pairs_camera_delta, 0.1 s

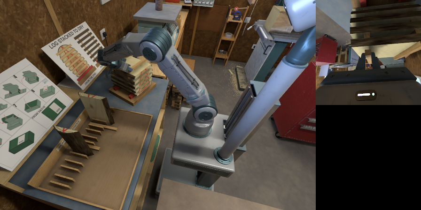R -186 -235 989, 39 5 92, -82 -43 37, 17. Base. Camera 844, 2 -68 -73

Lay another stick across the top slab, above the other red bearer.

position x=-1 y=+9 z=+4 rotation rx=+0.1 ry=+0.0 rz=+0.0 grip=-17 | base forward=+0 left=+0 turn_left=+0.0
